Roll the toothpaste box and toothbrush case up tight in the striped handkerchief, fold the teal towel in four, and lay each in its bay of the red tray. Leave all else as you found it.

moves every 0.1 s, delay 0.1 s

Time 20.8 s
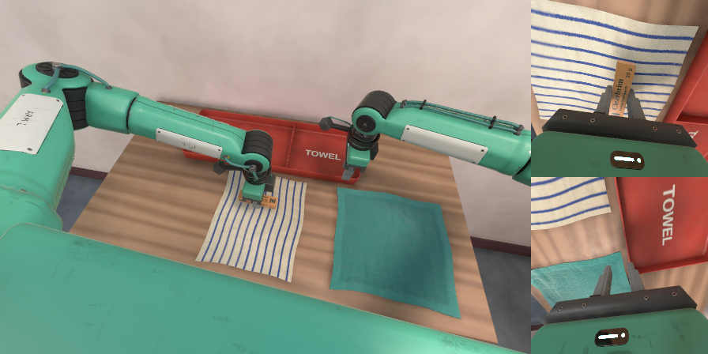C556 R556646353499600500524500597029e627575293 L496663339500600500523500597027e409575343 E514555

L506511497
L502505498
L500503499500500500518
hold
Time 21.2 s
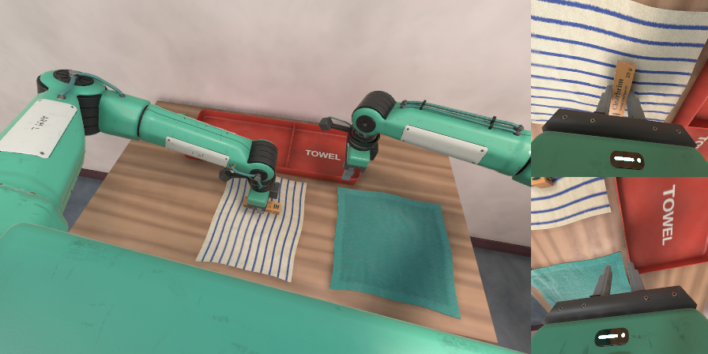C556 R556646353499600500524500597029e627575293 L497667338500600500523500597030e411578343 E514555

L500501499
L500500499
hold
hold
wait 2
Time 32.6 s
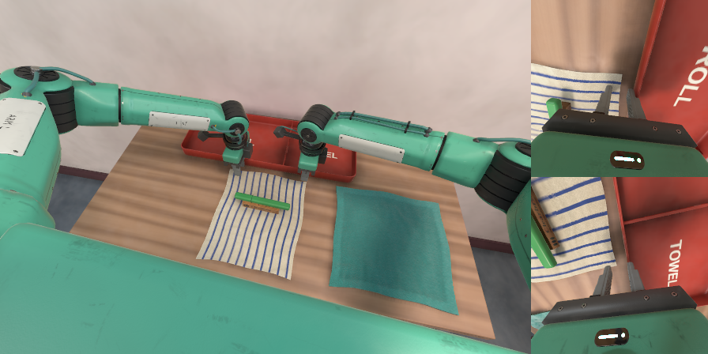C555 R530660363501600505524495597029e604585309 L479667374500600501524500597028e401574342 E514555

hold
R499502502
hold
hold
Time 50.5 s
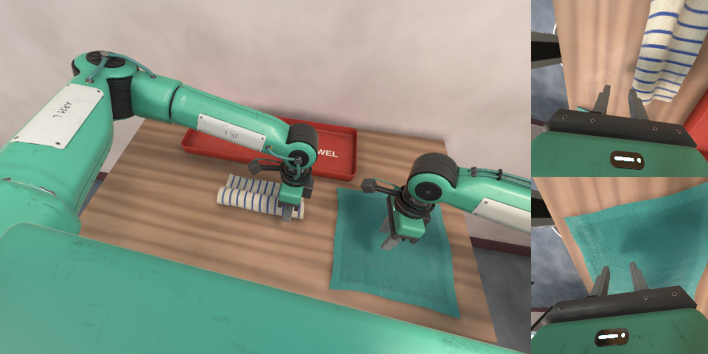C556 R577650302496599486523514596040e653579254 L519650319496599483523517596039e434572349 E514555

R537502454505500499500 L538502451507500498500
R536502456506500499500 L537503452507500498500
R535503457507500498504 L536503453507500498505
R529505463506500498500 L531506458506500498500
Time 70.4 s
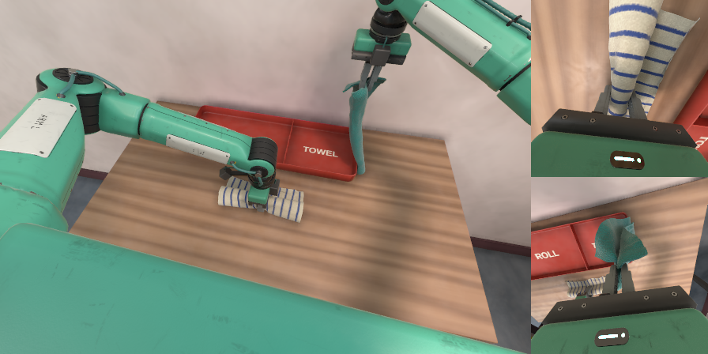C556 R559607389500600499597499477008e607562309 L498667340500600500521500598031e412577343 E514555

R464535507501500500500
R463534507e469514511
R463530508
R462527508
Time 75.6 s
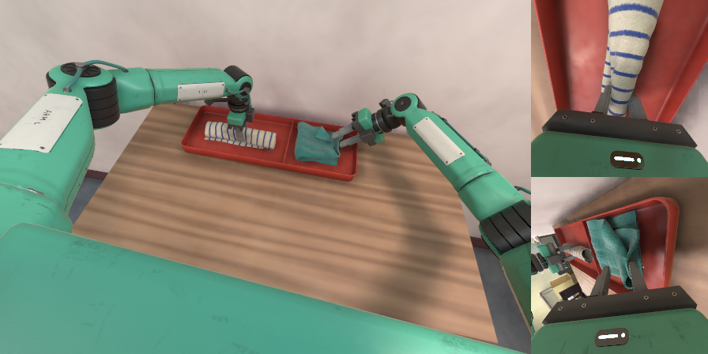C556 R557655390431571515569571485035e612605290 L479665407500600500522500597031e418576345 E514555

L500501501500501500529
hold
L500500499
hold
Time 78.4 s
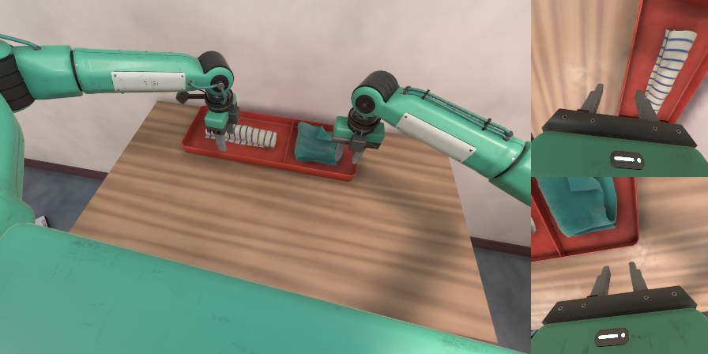C556 R555638358500600501598500478035e623586293 L472638377500600500522500597060e391559337 E514555

hold
hold
R498501503500503501500
R495503507501507501495
R491506515502514502500
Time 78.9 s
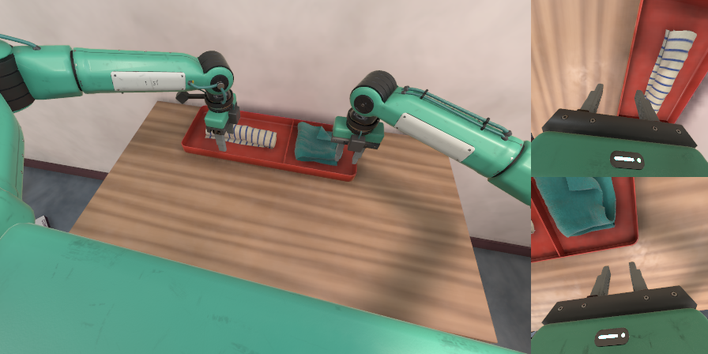C556 R554638359500600501597500475035e622587294 L472638377500600500522500597060e391559337 E514555

R488508523503520503495e483505511
R486511528503524504495
R484511531504527504500
R484512532504528505495
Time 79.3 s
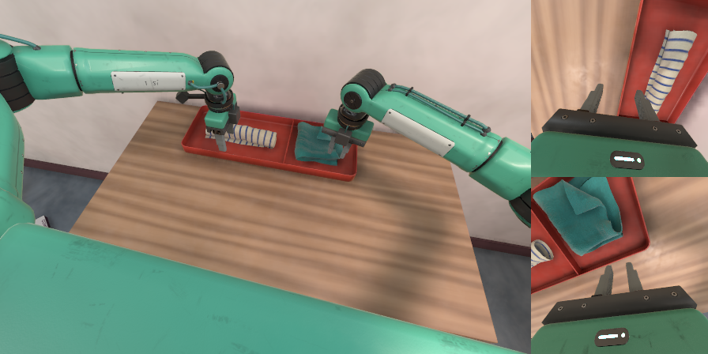C556 R549643369497600505584505446025e613590299 L472638377500600500522500597060e391559337 E514555

R484511533505529505500
R485512532505529505495
R485511530505528504500e472506511
R488510525504526504495e476505509
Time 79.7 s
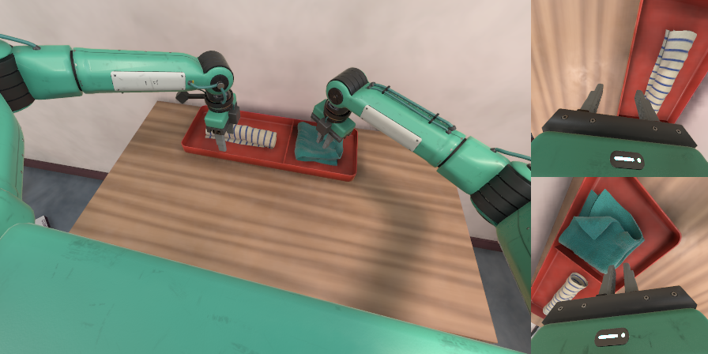C556 R543648382494599511558513420015e605593302 L472638377500600500522500597060e391559337 E514555

R492509520504523504500e480506506
R495512517503515502500e481506505
R496515515e480503506
R498519512
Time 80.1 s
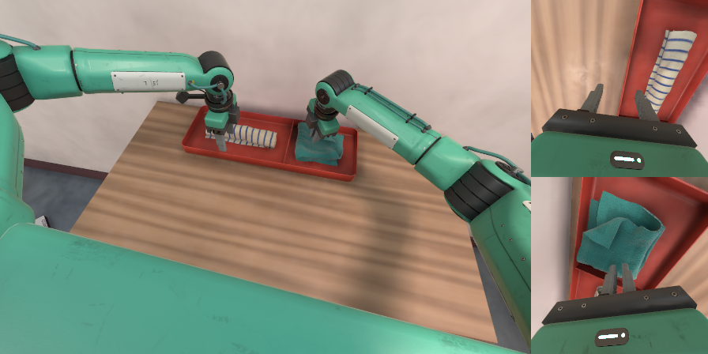C556 R538654392495598517528518406010e594596306 L472638377500600500522500597060e391559337 E514555

R500519509 L501499499
R502517506
R501513503
R501506501
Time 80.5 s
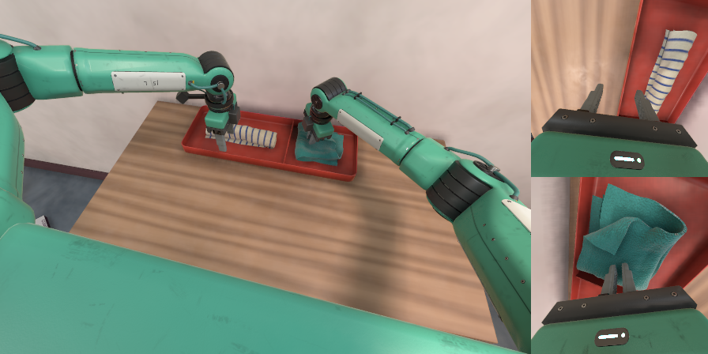C556 R538662396495598517528518406010e589598306 L472638377500600500522500597060e391559336 E514555

hold
R501499499500500500497
R501499499500500501508
hold
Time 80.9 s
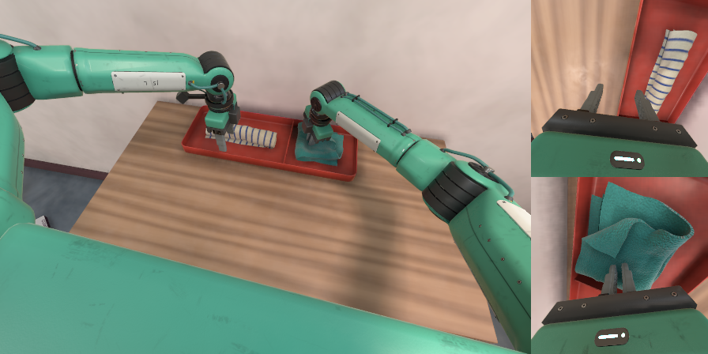C556 R538663397495598517528518406005e589598306 L472638377500600500522500597060e391559337 E514555

hold
hold
R506499500
R511499502501500499500
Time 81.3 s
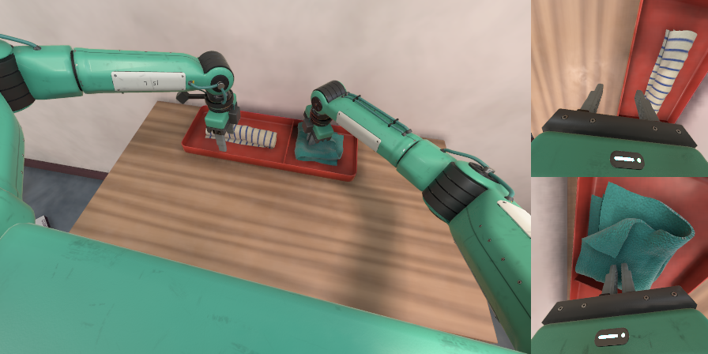C556 R538663397494598518528519406008e589598306 L472638377500600500522500597060e391559337 E514555

R517499503
R520499504
R522498505500501500500
R521498505
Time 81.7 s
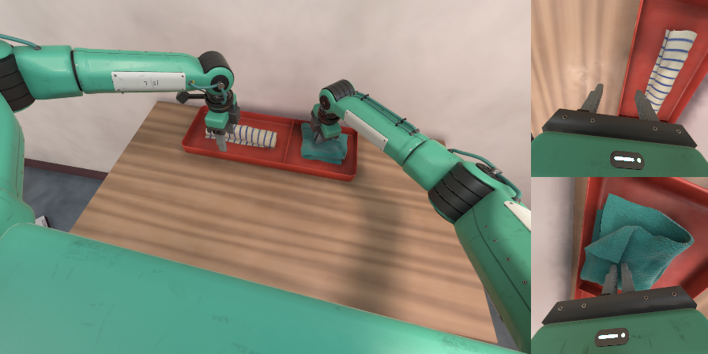C556 R547663399495598518528519406008e591597306 L472638377500600500522500597060e391559337 E514555

R520499505
R521499505
R521498505
R522497505
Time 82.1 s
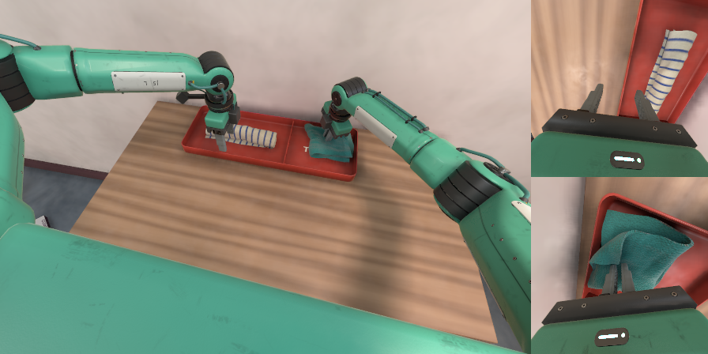C556 R554663401495598518528519406008e593597306 L472638377500600500522500597060e391559337 E514555

R522495504
R521492503e505492502
R514483498e510490501
R508474492501500500504
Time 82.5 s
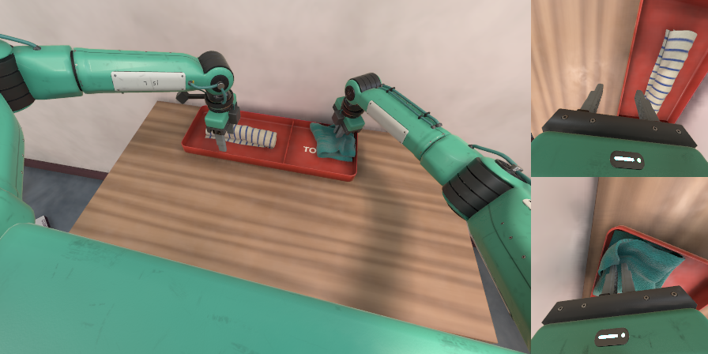C556 R563661403495598518528519406008e596595305 L472638377500600500522500597060e391559336 E514555

R504469483
R502470473500500500512
R501473463
R502476457499500500506
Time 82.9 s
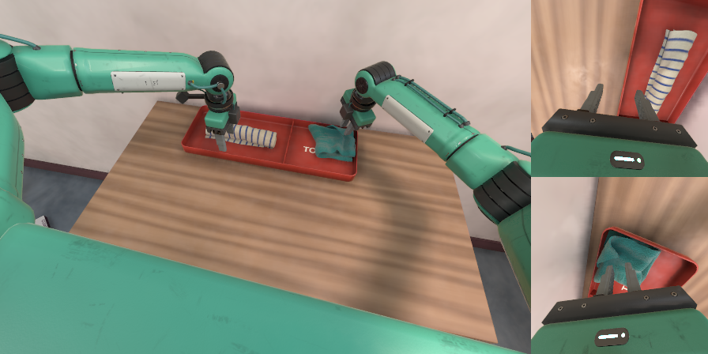C556 R564647393495598519528520406021e611592299 L472638377500600500522500597060e391559336 E514555

R503479456e531498480
R502481460499500501503e526497482
R501487471e517497488
R501492482e509499493
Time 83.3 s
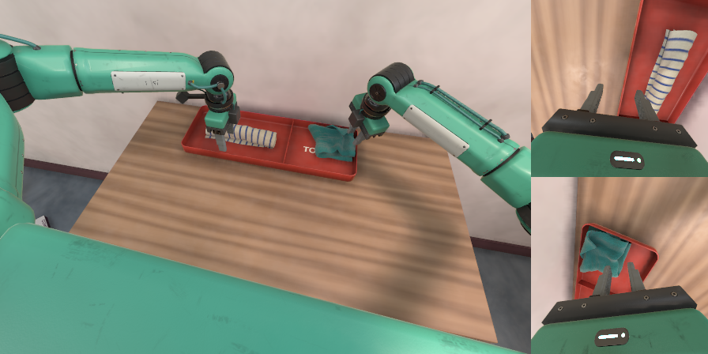C556 R565639378495598519528520406030e622591291 L472638377500600500522500597060e391559337 E514555

R500496492
hold
hold
R498500500500497499500
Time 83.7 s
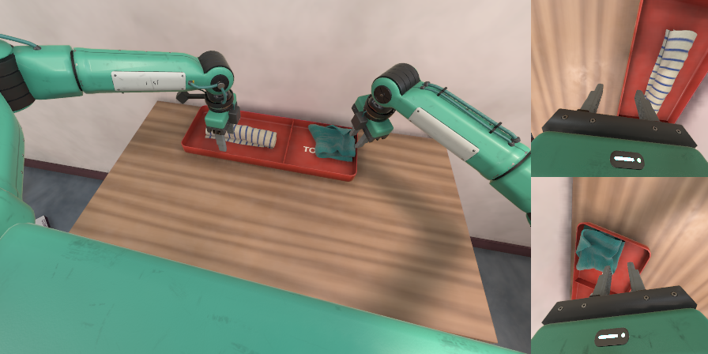C556 R566638376495598518528519406030e624591290 L472638377500600500522500597060e391559337 E514555

R496502503499493498504
R492505507497487496500
R489508510496481495505
R486509513495477494500
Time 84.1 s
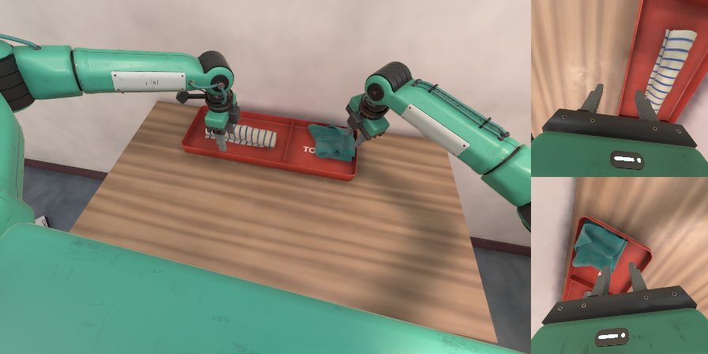C556 R562641379496599514545514412038e618590295 L472638377500600500522500597060e391559337 E514555

R486510514495474493503
R485510515495473493500
R486510515495474493504
R485510515495474493500
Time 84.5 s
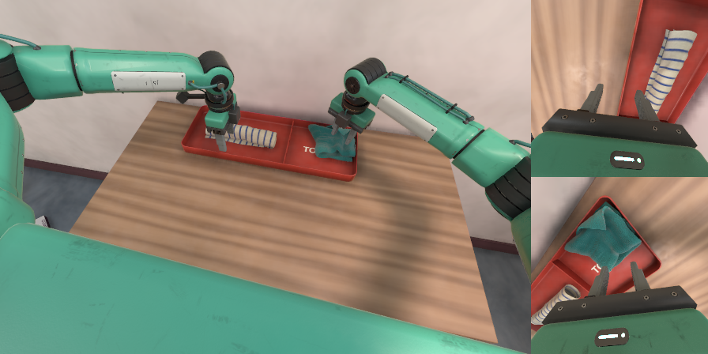C556 R556646386502600505576502435045e606587304 L472638377500600500522500597060e391559337 E514555

R486509515495473492503
R486510515495473492500e461490518
R487509515496473493503
R490508512496474494500
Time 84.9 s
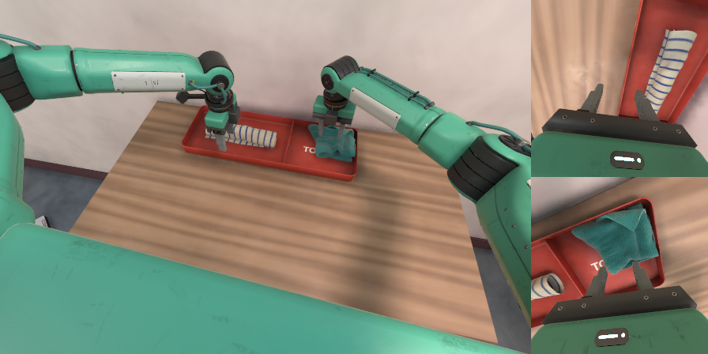C556 R550650392511599501594490466051e594585310 L472638377500600500522500597060e391559336 E514555

R493508509496477494500
R494511509497484495500
R493514510499491497500
R496519508
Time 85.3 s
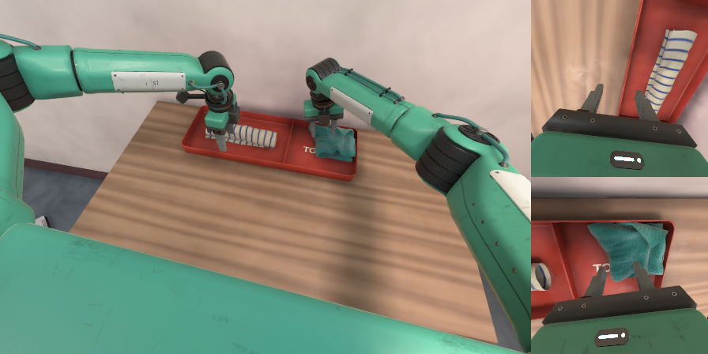C556 R546656397518598499598482496051e577584315 L472638377500600500522500597060e391559336 E514555

R499521505
R501519503
R501513501
R501506500500500500500
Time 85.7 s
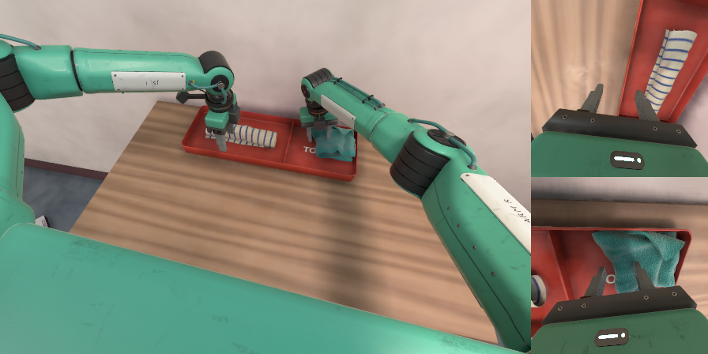C556 R546664399518598499598482497051e569587314 L472638376500600500522500597060e391559336 E514555

hold
hold
hold
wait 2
R502498497
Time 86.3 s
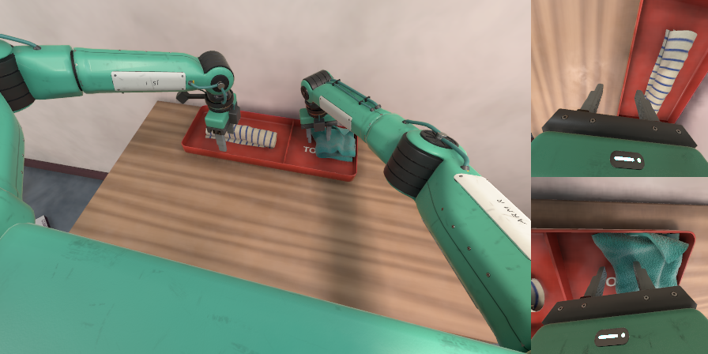C556 R546665399518598499598482497051e568587315 L472638377500600500522500597060e391559337 E514555

hold
hold
hold
hold
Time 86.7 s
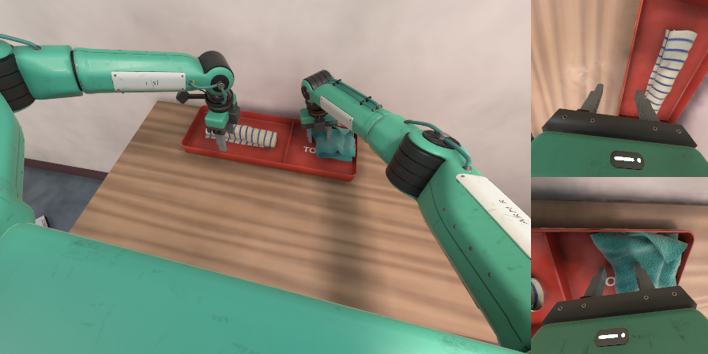C556 R546665399518598499598482497051e569587314 L472638377500600500522500597060e391559336 E514555

R500501498
R501502498501500501500
R501502497
R502502497
R501503498
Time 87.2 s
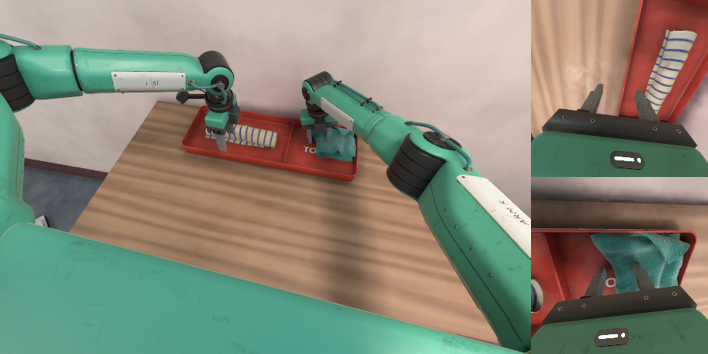C556 R546666399517598500598483497051e569588314 L472638377500600500522500597060e391559337 E514555

R501503498
hold
R503501498500500499491
R505500498500500498500
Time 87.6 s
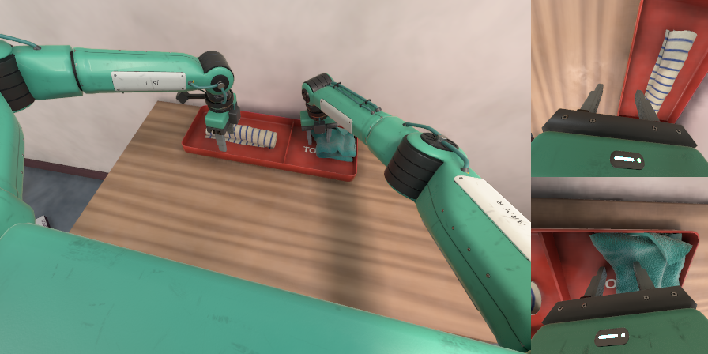C556 R546667399518598500598482497051e568588314 L472638377500600500522500597060e391559337 E514555

R506500497500500498486
R507500497
R507500497500500500490
R508500497
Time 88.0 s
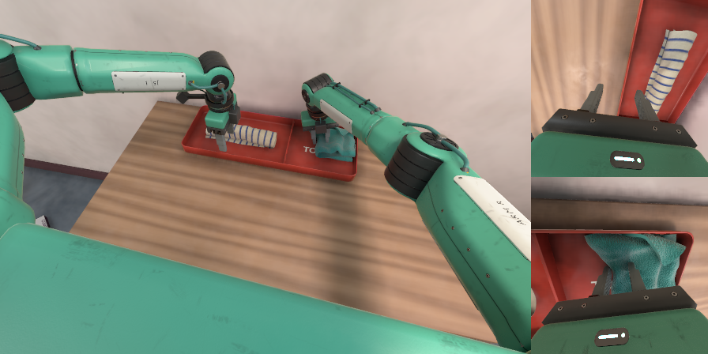C556 R548667399521598500598479497032e569588314 L472638377500600500522500597060e391559337 E514555

R507500497500500500490
R508500498500500500490
R506501498500500500492
R504502497500500500493
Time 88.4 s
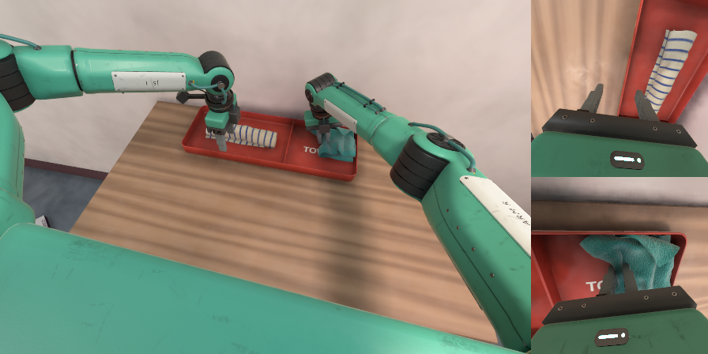C556 R551666399521598500598479497011e571588314 L472638377500600500522500597060e391559337 E514555

R502502497500500500495
R502502497499500500495
R502502497499500500495
hold
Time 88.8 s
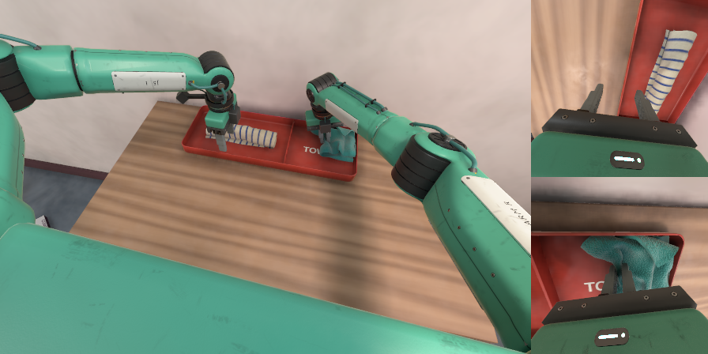C556 R551666399521598499598479497010e571588314 L472638377500600500522500597060e391559337 E514555

hold
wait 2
R502498496500500503500
R502491494500500505500
R504481492500501509500
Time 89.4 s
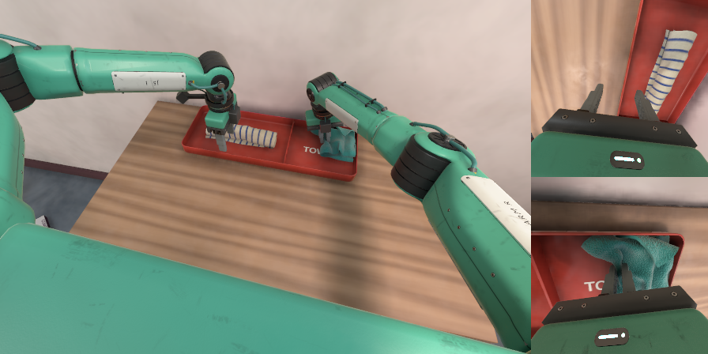C556 R552665399519598500598481497010e576588314 L472638377500600500522500597060e391559337 E514555

R504470490501501512500
R508463488501501512500
R511461486500503511500
R515459485500507507500e534488493
